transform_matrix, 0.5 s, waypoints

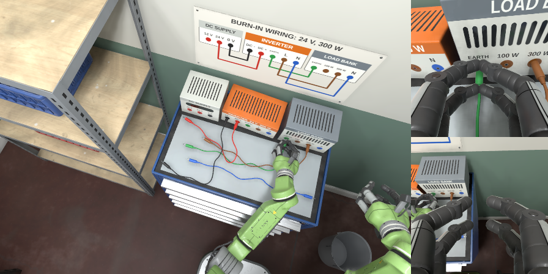R 506 -191 319, 76 0 -64, 0 -100 0, 18, tips 18 -17 146, 18 17 147, -18 17 146, -18 -17 147. L 677 34 58, 90 5 -43, 0 -99 -12, 0, tips 18 4 146, 18 -5 146, -18 -6 143, -18 6 144. Base. Camera 212 238 1141, 35 10 -93, 30 -95 1
right matrix: 0.645 -0.001 0.764 0.506 0.002 -1.000 -0.003 -0.191 0.764 0.003 -0.645 0.319; gripper: 0.018; thumb: 0.018 -0.017 0.146; index: 0.018 0.017 0.147; middle: -0.018 0.017 0.146; ring: -0.018 -0.017 0.147
left matrix: 0.429 -0.004 0.903 0.677 -0.106 -0.993 0.046 0.034 0.897 -0.116 -0.427 0.058; gripper: 0.000; thumb: 0.018 0.004 0.146; index: 0.018 -0.005 0.146; middle: -0.018 -0.006 0.143; ring: -0.018 0.006 0.144
base: 0.000 0.000 0.000

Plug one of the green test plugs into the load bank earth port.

right matrix: 0.647 -0.001 0.763 0.506 0.002 -1.000 -0.003 -0.191 0.763 0.004 -0.647 0.318; middle: -0.018 0.017 0.147
left matrix: 0.424 -0.003 0.906 0.687 -0.011 -1.000 0.001 0.036 0.906 -0.010 -0.424 0.058; thumb: 0.018 -0.018 0.132; index: 0.018 0.026 0.125; middle: -0.018 0.019 0.129; ring: -0.018 -0.019 0.129
